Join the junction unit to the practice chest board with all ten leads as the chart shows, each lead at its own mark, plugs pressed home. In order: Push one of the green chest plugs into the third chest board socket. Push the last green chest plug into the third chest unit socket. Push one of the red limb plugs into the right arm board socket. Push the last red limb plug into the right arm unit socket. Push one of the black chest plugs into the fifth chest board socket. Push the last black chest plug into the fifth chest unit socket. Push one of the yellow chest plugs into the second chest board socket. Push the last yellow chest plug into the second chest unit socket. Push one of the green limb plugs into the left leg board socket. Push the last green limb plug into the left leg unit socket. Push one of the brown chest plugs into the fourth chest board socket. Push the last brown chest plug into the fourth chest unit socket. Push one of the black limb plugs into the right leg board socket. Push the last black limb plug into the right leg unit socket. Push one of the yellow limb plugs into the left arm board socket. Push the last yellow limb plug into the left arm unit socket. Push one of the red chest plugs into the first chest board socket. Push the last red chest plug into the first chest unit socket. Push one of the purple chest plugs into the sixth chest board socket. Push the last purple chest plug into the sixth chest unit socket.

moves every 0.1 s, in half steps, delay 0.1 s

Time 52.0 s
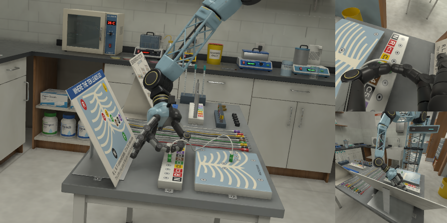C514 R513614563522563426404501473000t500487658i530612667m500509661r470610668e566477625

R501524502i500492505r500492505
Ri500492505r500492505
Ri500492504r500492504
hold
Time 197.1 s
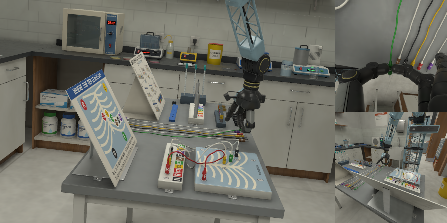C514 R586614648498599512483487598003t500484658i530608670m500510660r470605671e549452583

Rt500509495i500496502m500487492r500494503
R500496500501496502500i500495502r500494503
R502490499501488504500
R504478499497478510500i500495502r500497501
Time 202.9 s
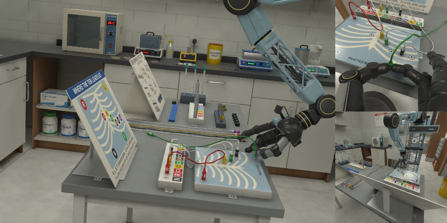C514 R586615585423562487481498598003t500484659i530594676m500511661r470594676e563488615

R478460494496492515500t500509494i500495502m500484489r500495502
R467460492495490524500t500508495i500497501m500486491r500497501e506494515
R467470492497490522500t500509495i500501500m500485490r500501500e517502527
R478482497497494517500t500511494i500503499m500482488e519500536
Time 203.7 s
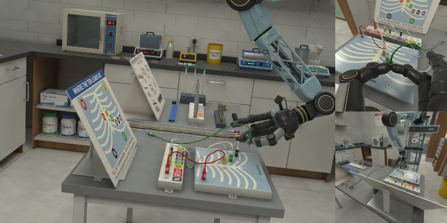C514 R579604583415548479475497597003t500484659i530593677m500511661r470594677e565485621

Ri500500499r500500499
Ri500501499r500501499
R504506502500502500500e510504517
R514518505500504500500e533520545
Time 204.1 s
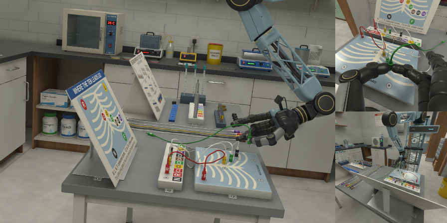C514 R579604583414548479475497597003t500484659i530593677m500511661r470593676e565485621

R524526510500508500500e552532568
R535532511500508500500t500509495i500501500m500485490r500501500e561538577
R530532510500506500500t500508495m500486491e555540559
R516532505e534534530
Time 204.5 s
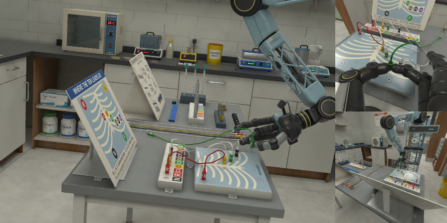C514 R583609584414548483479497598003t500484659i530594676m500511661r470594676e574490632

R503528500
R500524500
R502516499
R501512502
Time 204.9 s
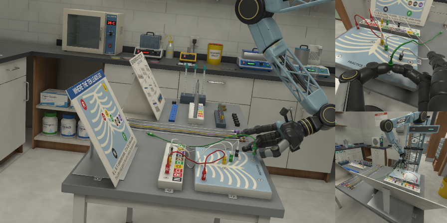C514 R585615585413547484480497598003t500484659i530595676m500510661r470595676e578496636

R500510500
R500510500
R500508500t500509495m500485490
Rt500511493m500482488
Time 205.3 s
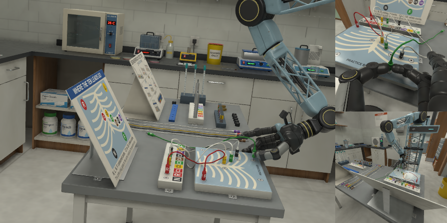C514 R585617585413547484480497598003t500484659i530595676m500510661r470595676e579497636

Rt500513492m500480486
Rt500514491m500477484
Rt500516490m500475482
Rt500518488m500473479
R500506500
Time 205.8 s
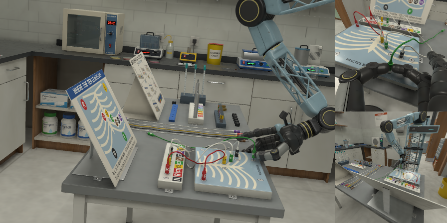C514 R585617585413547484480497598003t500484659i530595676m500510661r470595676e579498636

R500508500
R502510499
R502508499
R500510500
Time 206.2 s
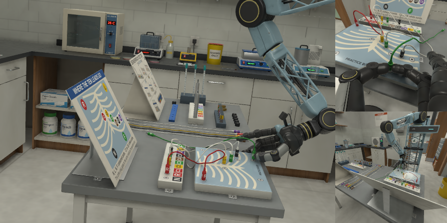C514 R585618585413547484480497598003t500484659i530595676m500511661r470595676e579498635

R500510500
hold
hold
hold
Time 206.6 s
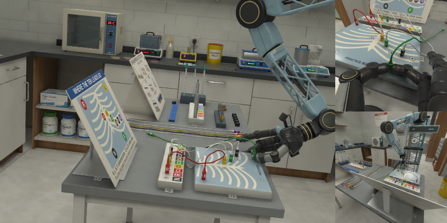C514 R585619585413547484480497598003t500484659i530595676m500511661r470595676e579499635

hold
Rt500509495m500485491
Rt500499500m500499500
Rm500501500
Rt500499500
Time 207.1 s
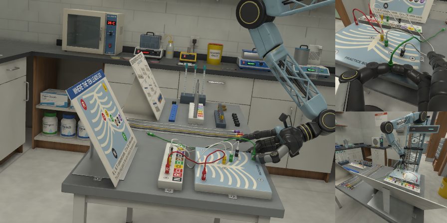C514 R585619585413547484480497598003t500484659i530595676m500510661r470595676e580499635

Rt500498500m500502500
Rt500498500
Rt500494500i500502499m500506500r500502499
Ri500515492m500507500r500515492
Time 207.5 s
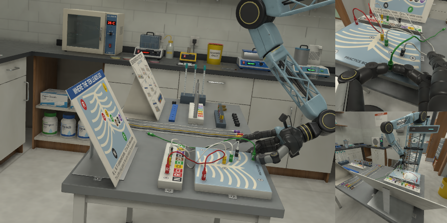C514 R585619585413547484480497598007t500482658i530595676m500512661r470595676e580500635

Rt500497500i500517491r500520489
Rt500500499i500519488r500520488
Ri500516489r500515489
Rt500501500i500512490r500510492
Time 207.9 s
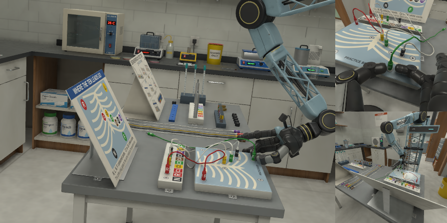C514 R585619585413547484480497598017t500478658i530614666m500519661r470616665e579499635

Ri500508493m500500499r500507494
hold
hold
hold
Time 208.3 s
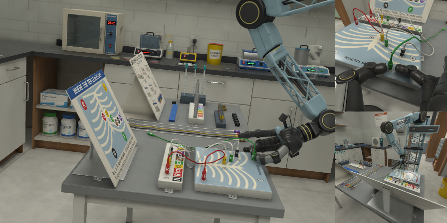C514 R585619585413547484480497598016t500479658i530624657m500519660r470624658e579499635

R500492500500500493500
R497480500500500483500
R494470499502498476500
R493466498503496473500
R495472496502496476500
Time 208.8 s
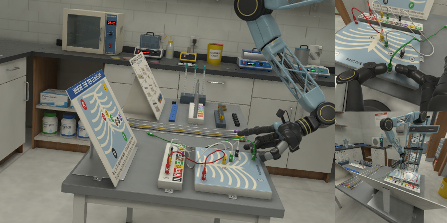C514 R585616585418555484480499598016t500479658i530624657m500519660r470624657e576491635

hold
R500496500
hold
hold
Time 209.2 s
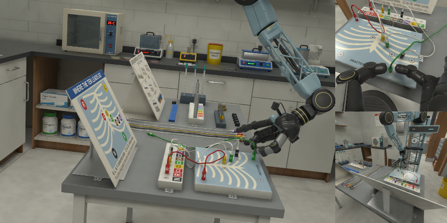C514 R585613585425564484478500598016t500479658i530624657m500519660r470624657e572480632

Rt500502500m500499500
Rt500505500m500495500
hold
Rt500504500m500495500
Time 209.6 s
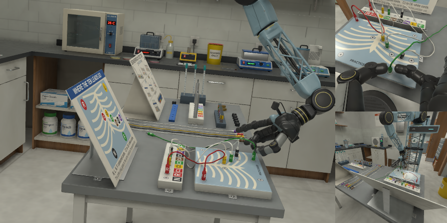C514 R585613585425564483478500598011t500482658i530624657m500516660r470624657e572480632

Rt500504500m500495500
Rt500504500m500495500
Rt500504500m500495500
Rt500504499m500495500
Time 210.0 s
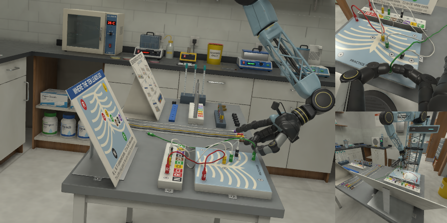C514 R585613585425564483478500598001t500486658i530624657m500510660r470624657e572480632

Rt500501499m500495500
R500504500m500499499
R499508498t500507495i500497503m500489493r500498501
R499510498t500514491i500495505m500480486r500495504
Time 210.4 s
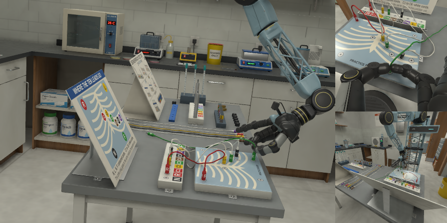C514 R585613585425564483478500598000t500486658i530624657m500509660r470624657e572480632

R497514500t500518488i500492506m500473480r500493506
R496514501i500492506r500492506
R496516501i500492506m500473481r500492506
R497518500i500492505r500492506
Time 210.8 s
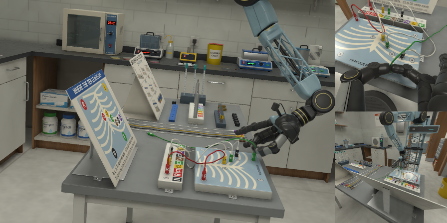C514 R585614584425564483478500598000t500487658i530615664m500509660r470616664e572481632

R500518500i500492505r500492505
Ri500492505r500492505
R500516500i500492505r500492505
Ri500492505r500492505
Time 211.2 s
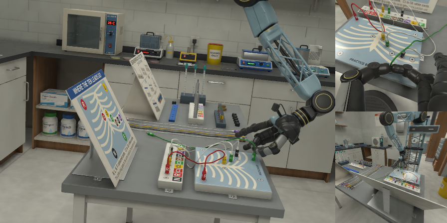C514 R585614585425564483478500598000t500487658i530606670m500509660r470606670e572481632

Ri500491504r500492504
hold
Ri500495502
Rr500497501
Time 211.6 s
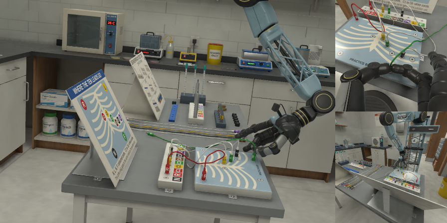C514 R585614585425564483478500598000t500487658i530595676m500509660r470597675e572481633

R498512501t500515490i500502500m500476484r500500499
R498508501t500505495i500513493m500490492r500512493
R498502501t500493499i500521488m500507498r500520488e497504492
R499494498t500489501i500516490m500513500r500523486
R502476499t500487502i500516489m500516502r500517488
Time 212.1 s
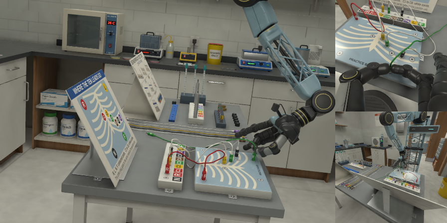C514 R585614585425564483478500598003t500484657i530611668m500511657r470610667e572481632

R506458501t500492501i500512491m500510502r500510492
R518442504t500497500m500503501
R530430508
R524432512502492496500r500503497e490430497
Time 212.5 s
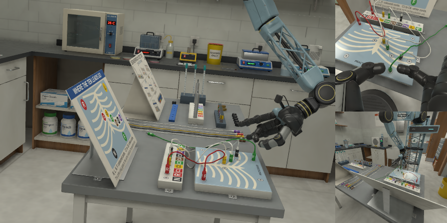C514 R587605585425564484478500598025t500475658i530624658m500523660r470620661e571475633

R499450518505480486500
R472468523507470480500
R463474524510466476500r500503497
R464476526511462475500
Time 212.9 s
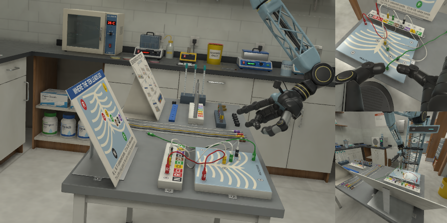C514 R586596589434571476465499594024t500475658i530625657m500522660r470619662e567457628

R457478529517454473500r500503497e465366387
R444482531523446471500r500506494
R433484534528440470500
R425488543533432474500
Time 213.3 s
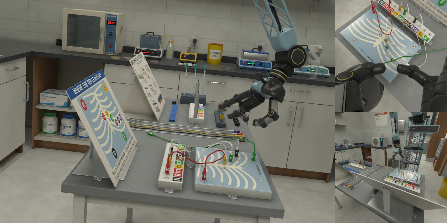C514 R578592594458585468436498577024t500475658i530625657m500522660r470618663e560431608

R416492554533422478500e486436382
R402496562534412485500e484470393
R392502566533406491500e480496401
R386504571533404498500
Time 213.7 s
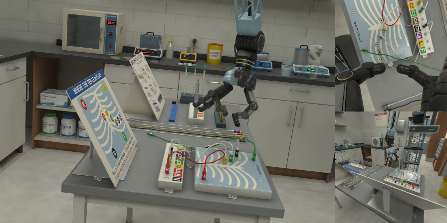C514 R561591605486595471405496531024t500475658i530625657m500522660r470619662e557418586

R383506573530402503500
R381508574526400508500
R381510577524400512500
R382512579519402516500
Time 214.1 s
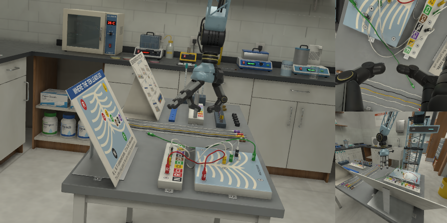C514 R539592620499599484407493463024t500475658i530625657m500522660r470619662e553423573

R382514579513404515500
R382522579508410514500e492560550
R383530578504416512500e494574566
R399550569500430510500
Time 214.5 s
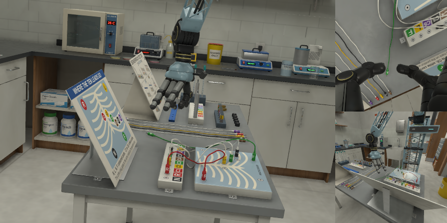C514 R515596636498599490450491414024t500475658i530625657m500522660r470619662e551434577

R420570556499444506500
R442578540500462503500
R460572527500478503500
R476552515501488504500
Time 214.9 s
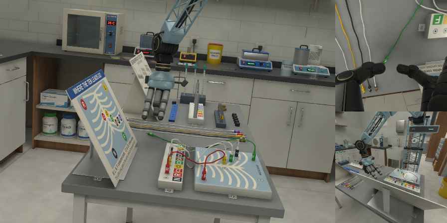C514 R500609646501599488485489402024t500475658i530625657m500522660r470619662e550455589

R489536508
R492518503500498503500
hold
hold
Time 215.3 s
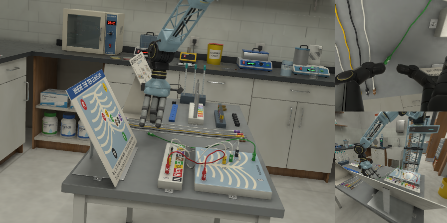C514 R498615647500599488489488401024t500475658i530625657m500522660r470619662e551465592

hold
R498510501
R496522501500498500500
R496540501500496500500
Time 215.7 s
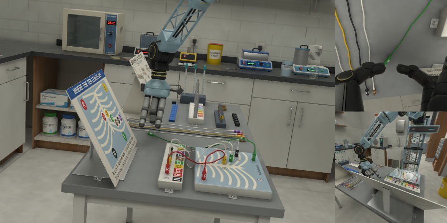C514 R497616648500599488489488401024t500475658i530625657m500522660r470619662e551466593

R496550501501496502500
R500550500e507544512
R498536501e507530512
R500524500
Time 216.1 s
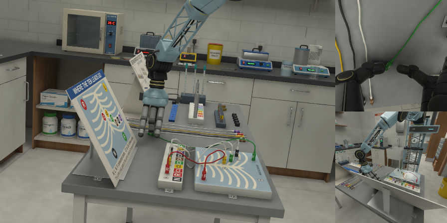C514 R497626648500599488491488401024t500475658i530625657m500522660r470619662e552475594

R499516498
R502510499500498500500
hold
hold
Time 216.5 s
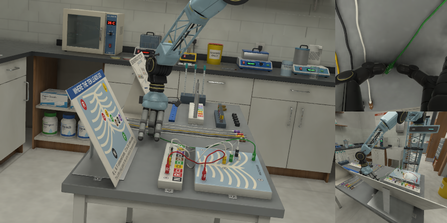C514 R497628648500599489492489401024t500476657i530625657m500522660r470619662e553478595

hold
R499502498t500501501m500498500
Rt500504501m500495500
hold
Rt500504500m500495500
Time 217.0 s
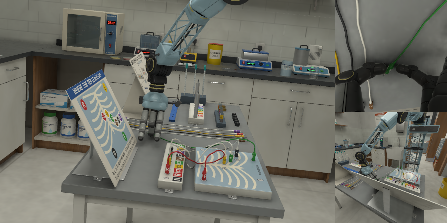C514 R497628648500599489492489401018t500478657i530625657m500520660r470619662e553478595

Rt500503500m500495500
Rt500503500m500495500
Rt500503501m500495500
Rt500498501m500499500
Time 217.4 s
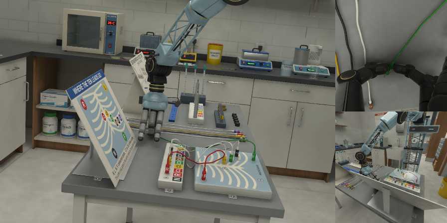C514 R497628648500599489492489401010t500481657i530625657m500514660r470619662e553478595

Rt500504498i500497502m500491495r500504497
Rt500505496i500494505m500489493r500501499
Rt500504498i500493506m500493497r500499500
R500496500i500494505m500497499
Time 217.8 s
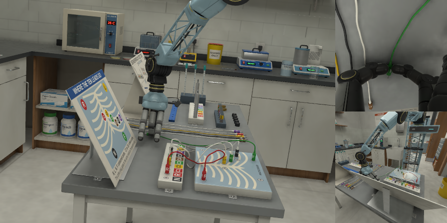C514 R497628648500599488492488401004t500483656i530621660m500510658r470620661e553478595

R500490500i500494504m500496499r500495503
R500480500t500504499m500495498r500495504
R500472500t500505498i500497502m500493497
R500458500t500506498m500492497r500497502
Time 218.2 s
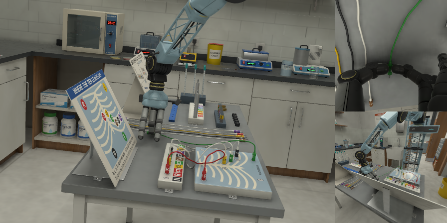C514 R496626648500599488492488401004t500483657i530614665m500511659r470615665e552477595

R500446500i500498502m500491496r500498502
R500446500t500507497m500490495r500498501
R502460499t500508496i500498502m500489494r500498502
R502480499i500498501m500488494r500497502
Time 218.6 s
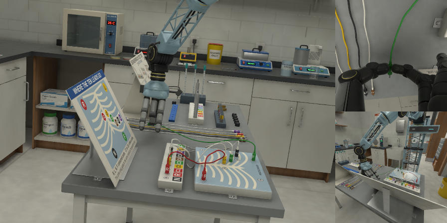C514 R497616648499599489492489401003t500484657i530612667m500511660r470612667e551468593

R500492500t500509496m500487493
Rt500509495m500486492
Rt500510494i500498501m500485491r500498501
hold
R500496497499502498500t500511494i500497502m500483490r500498501
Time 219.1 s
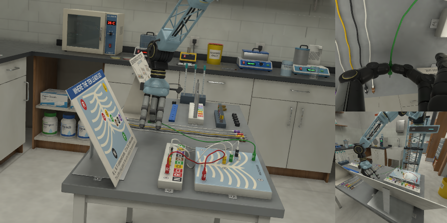C514 R497614648500599488492488401003t500484658i530609668m500511660r470609669e551466592

R502488496499506496500t500511493i500497502r500498501
R506472491500510490500t500512493i500497502m500482489r500498501
R511456485499518486500m500481488r500497501e494474475
R517440475498528477500t500512492i500498501r500497501e492476471
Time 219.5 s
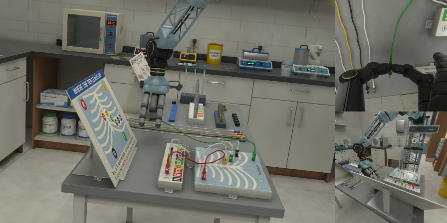C514 R497611646504599488486489402003t500485658i530606670m500511661r470606670e550465591

R525426467494540465500t500513492i500497501m500480487r500498501e493484473
R533436451487552455500
R544464441479564448500i500498501m500478486r500498502
R552490432470570445500t500514491i500498501m500478485
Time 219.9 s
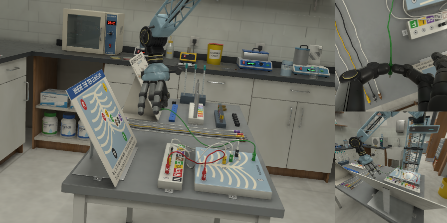C514 R503598638522595479455491411003t500485658i530603672m500511661r470604671e549460585

R551502428463572446500
R545504423455574451500t500515490i500498502m500476484r500497501
R534506418449574461500
R524504418446572467500i500497502m500475483r500497501e532542581
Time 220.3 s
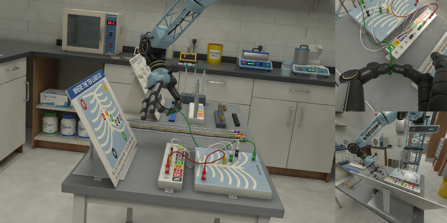C514 R512597622532576443416495447002t500485658i530601673m500511661r470600674e552472594

R518506420447568475500
R513514426454558484500t500516489m500474481r500498501
R510530439464544492500t500517489i500497501r500497502
R506536454475528496500t500517488i500497501m500473480
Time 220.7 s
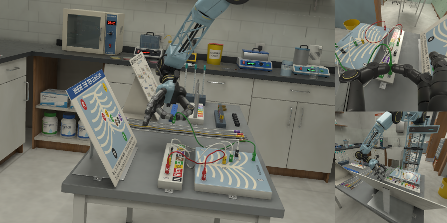C514 R515599606510549414401499488002t500485658i530599675m500511661r470598674e557478606

R503530473484518499500
R501518487
Ri500499501r500498501
hold
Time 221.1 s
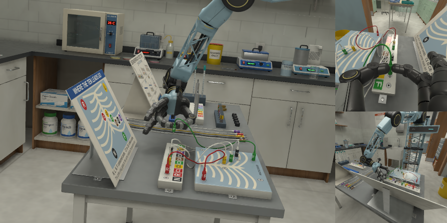C514 R515604601501541409400500498002t500485658i530596676m500511661r470596676e559484609

R500500500
hold
R502502499
R503514500
R502530503
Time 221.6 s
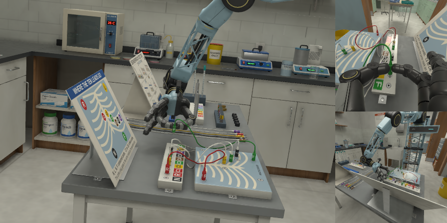C514 R516605601501541409400499499002t500485658i530595677m500511661r470595676e559484610

R503540508
R501542509
R501532504500502500500
R500522500
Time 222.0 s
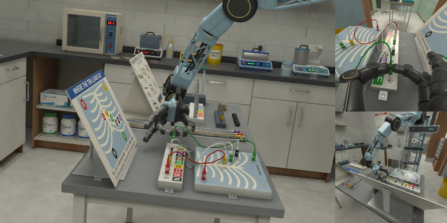C514 R516612602501541409400500498002t500485658i530595677m500511661r470595676e562492611

R500514500
R500510500
R501508502
R500508503
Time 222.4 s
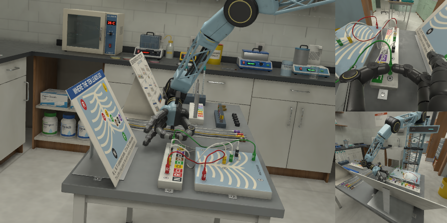C514 R516615602501541409400500499002t500485658i530595677m500511661r470595676e563496612

R500506507
R500504510
R501504514
R502504516
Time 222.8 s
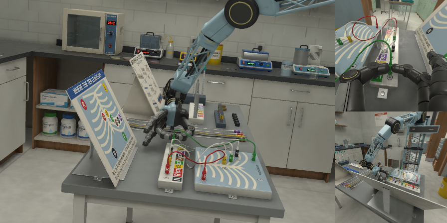C514 R516615603501541409400499499002t500485658i530595677m500510661r470595676e564497612

R501504519
R501506519
R500506517
R500506517
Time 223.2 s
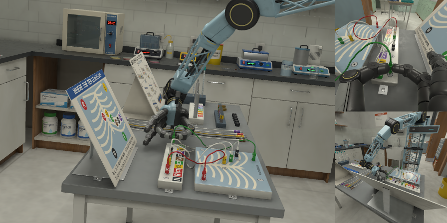C514 R516615605501540408400500499003t500485658i530595677m500511661r470595676e565498613

hold
hold
R500502507
hold
